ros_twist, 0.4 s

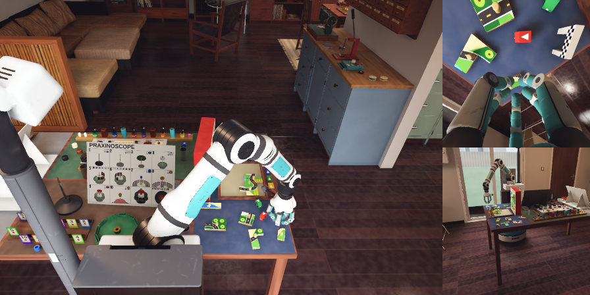R 384 -445 857, 0 1 -100, -11 -99 -1, 23, tips 0 -19 147, 18 -6 147, 11 16 147, -12 16 146, -18 -6 147. Base. Camera -452 -154 1880, 80 -3 -60, -2 -100 2

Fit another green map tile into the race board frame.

twist: {linear: {x: -0.073, y: -0.024, z: -0.039}, angular: {x: -0.01, y: 0.01, z: -0.96}}
gripper: {position: 0.023}
thumb: {thumb_x: 0.000, thumb_y: 0.000, thumb_z: 0.000}
index: {index_x: 0.000, index_y: 0.000, index_z: 0.000}
middle: {middle_x: 0.000, middle_y: 0.000, middle_z: 0.000}
ring: {ring_x: 0.000, ring_y: 0.000, ring_z: 0.000}
little: {little_x: 0.000, little_y: 0.000, little_z: 0.000}
cmd_vel: {linear: {x: 0.000, y: 0.000}, angular: {z: 0.000}}
